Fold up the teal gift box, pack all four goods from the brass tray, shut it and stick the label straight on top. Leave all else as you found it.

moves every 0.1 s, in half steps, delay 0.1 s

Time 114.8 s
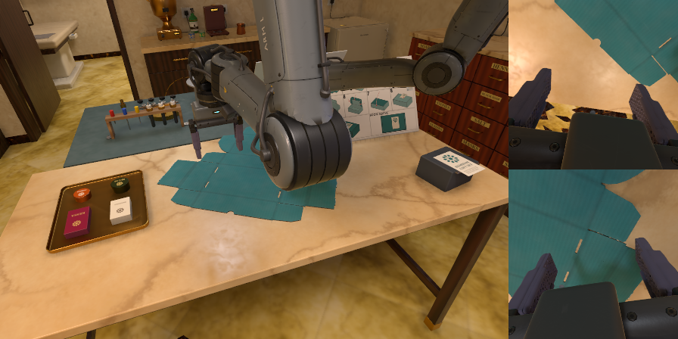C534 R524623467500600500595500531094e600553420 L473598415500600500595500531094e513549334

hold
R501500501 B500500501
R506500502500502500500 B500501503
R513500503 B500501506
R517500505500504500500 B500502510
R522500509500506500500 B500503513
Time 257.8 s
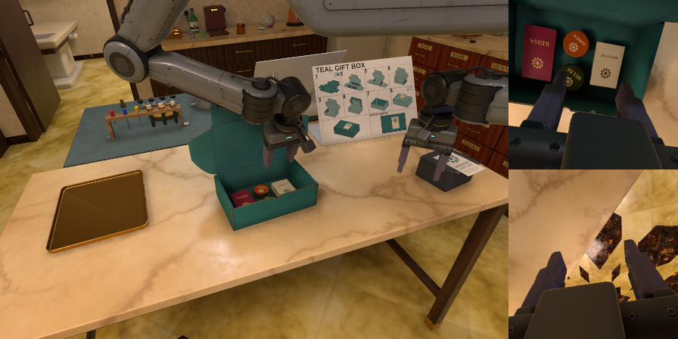C534 R596612404500600500587500451070e645546330 L511614427488595529593500537059e433536419

R500450500e506458502 L500450500e499456504
R500450500e506458502 L500450500e499456504
R500458500e501460501 L500458500e500460503
R500462500e500462500 L500462500e500462500
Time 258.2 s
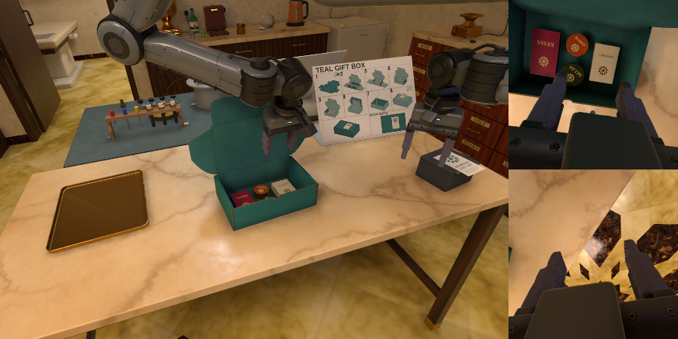C534 R596601404500600500587500451070e646536330 L511603427488595529593500537059e433527420

R500464500e500462500 L500464500e501462499
R500462500e500460500 L500462500e500460500
R500460500e499460499 L500460500e500460500
R500460500e499460499 L500460500e500460500
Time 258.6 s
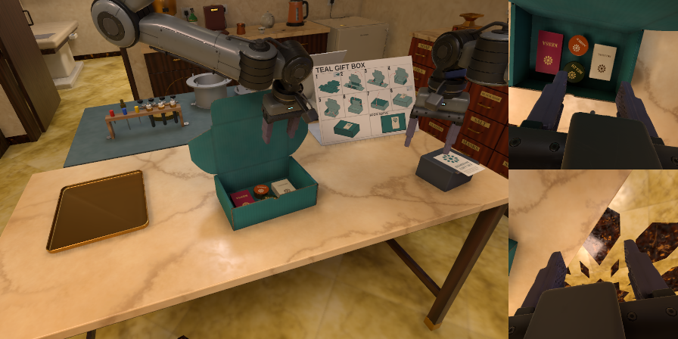C534 R596593404500600500587500451070e646528330 L511595427488595529593500537059e433518420

R500462500e500460500 L500462500e501462499
R500470500e496460499 L500470500e501464496
R500482500e491470498 L501482499e501474493
Le501490496
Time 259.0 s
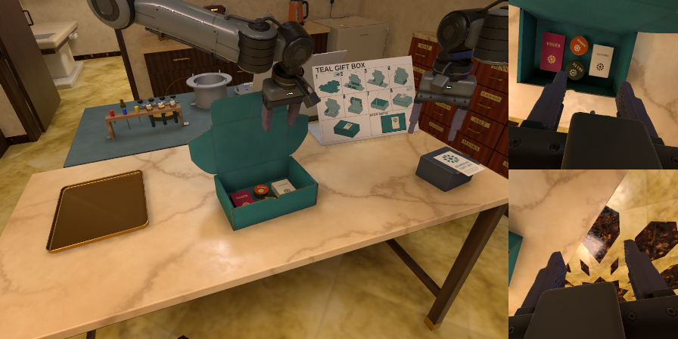C534 R596584404500600500587500451070e645519330 L511586427488595529593500537059e433510419

hold
hold
L499498501
hold
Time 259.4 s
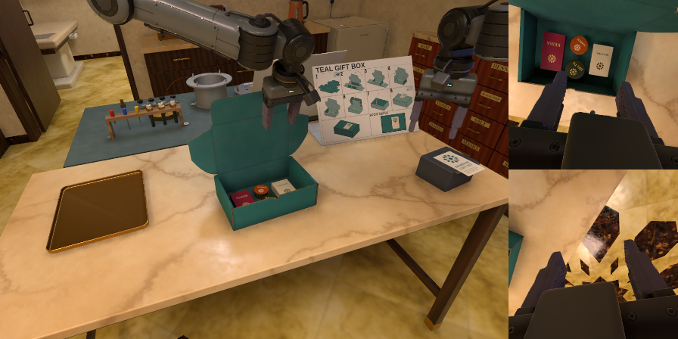C534 R596584404500600500587500451070e645517329 L511586427488595529593500537059e434508419

B500499503
B499497515
B498493532
B497489548
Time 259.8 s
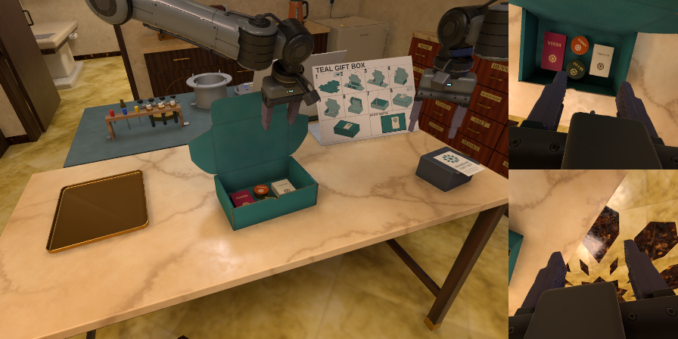C534 R596584405500600500588500453070e646517331 L510585426488595528592500539059e433508416

B496487558
B496486563
B496486563
B496488556
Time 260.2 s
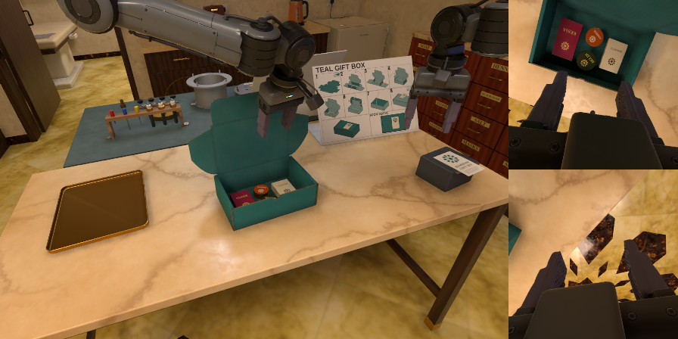C534 R595584410500600500595500468070e657517346 L507585417483595526584500554059e432508394

B497490544
B498494529
B499497513
B499498510
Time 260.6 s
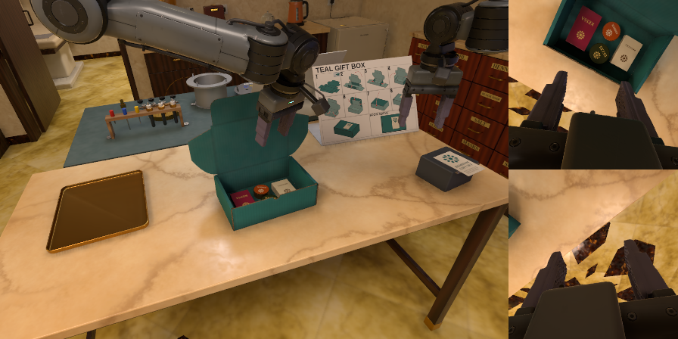C534 R594584414500600500598500482070e664517359 L506586408480595523576500565059e435508376

B497496523
B494493541
B492491555
B492489563
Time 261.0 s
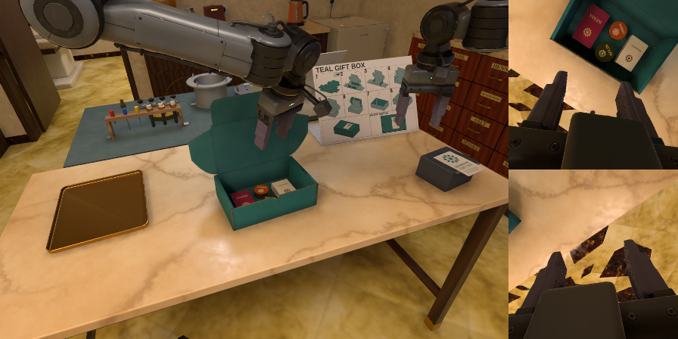C534 R592584415500600500599500489070e666517366 L505585403478595522571500570059e437508365

B492488564
B492489560
B493491552
B495494538
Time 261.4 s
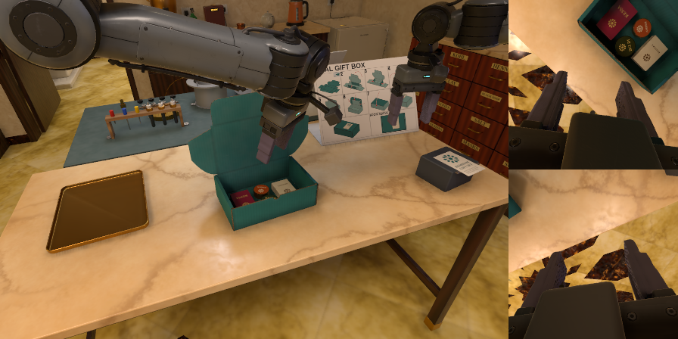C534 R589584418500600500600500508070e671517384 L505585390475595517556500583059e445508339

B497496521
B498498510
B497498515
B495497531
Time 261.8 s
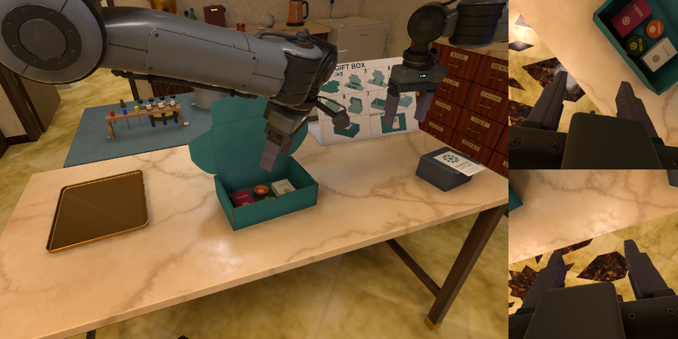C534 R587584419500600500599500516070e671517392 L506585384473595515549500587059e451508329

B491495547
B489493558
B488491564
B488491563
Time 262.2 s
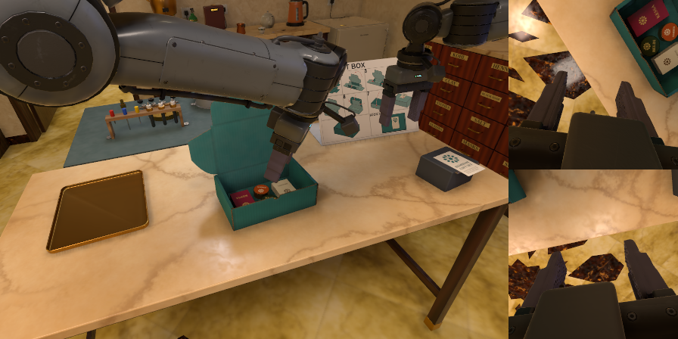C534 R583584419500600500596500529070e671517403 L508585373471595511538500593059e460508312

B490493556
B492495545
B495496529
B498498512
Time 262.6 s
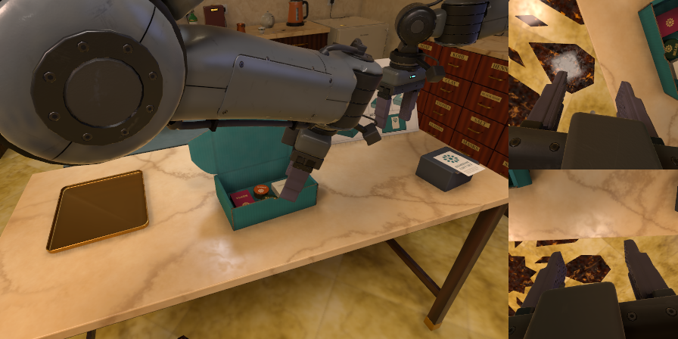C534 R579584418500600500589500545070e668517418 L512585360470595506521500598059e476508291

hold
hold
hold
hold
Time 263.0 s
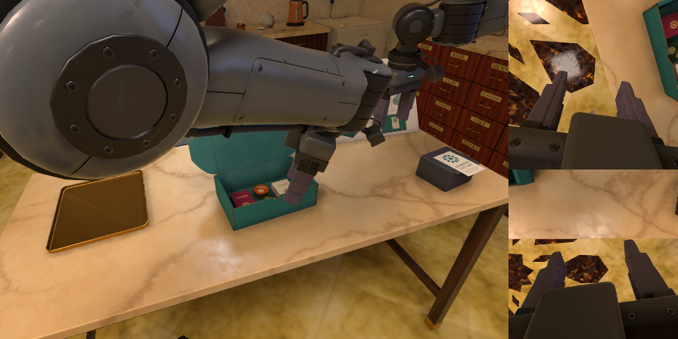C534 R578584418500600500588500547070e667517419 L513585359470595506519500598059e478508289

hold
hold
Le495500512
Le491502522
Le489504528
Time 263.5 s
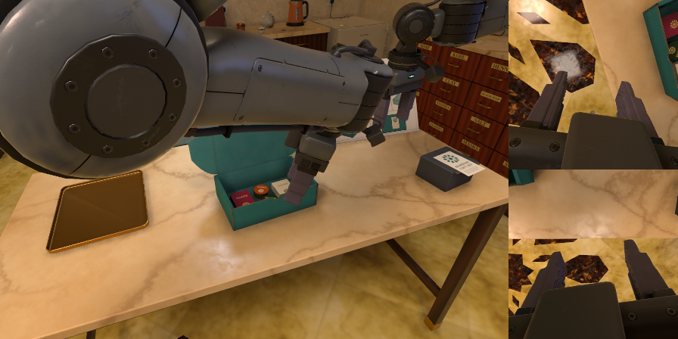C534 R578584418500600500588500547070e667517419 L513585359470595506519500598059e478508290

Le488504529
Le489504530
R495500506500492500474 L493500507500508500496
R483502517500476503500 L484500521499524499500
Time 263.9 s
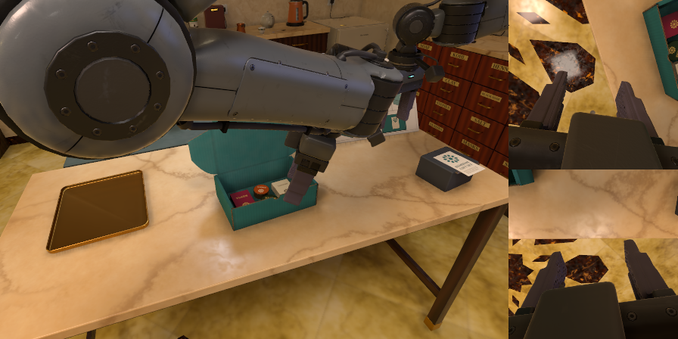C534 R578584418500600500588500547070e667517420 L513585359470595506519500598059e476509296

R474504523502466504500 L476502524497532500500
R476504524502466504500 L473502524497532500500
R476502527502470504500 L473500527499532501496
R479502521500470503500 L476502521499530501500
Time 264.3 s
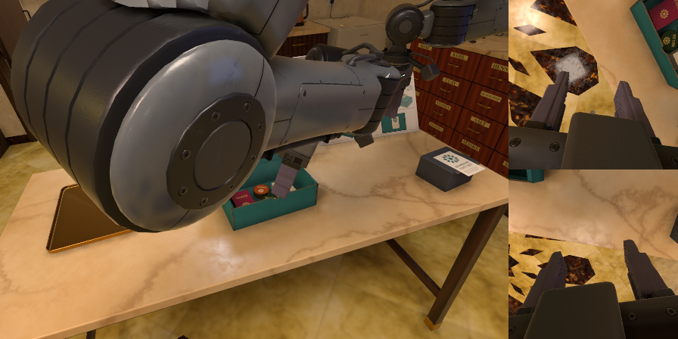C534 R574584423497600500576502565062e664520412 L509585364472596510539502592055e490515284

R476502521503468503500 L470500524499530501496
R475504526503466503500 L470500524497534500500
R472504529502464504500 L469502529497538500496
R468502527502460504500 L466502526497540500500e637530523
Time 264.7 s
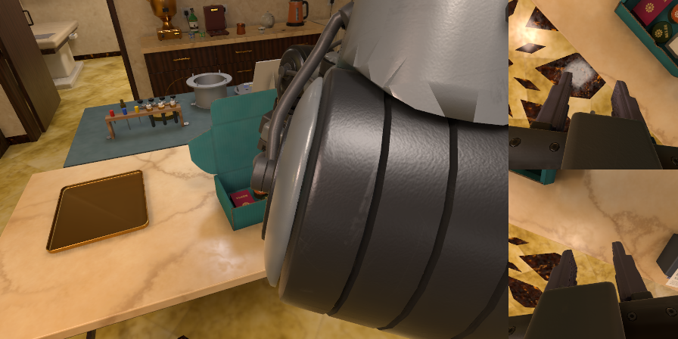C534 R568585428495600500557503582044e658523404 L503586370475596515560503580048e517522275

R464504535502452504500 L458500535496546502500e635534556
R459504544502444507500 L453500541496554502500e624534589
R453504544502438507500 L452500543494560500500e596532609
R453506544503438505500 L450502541494560500500e560528620
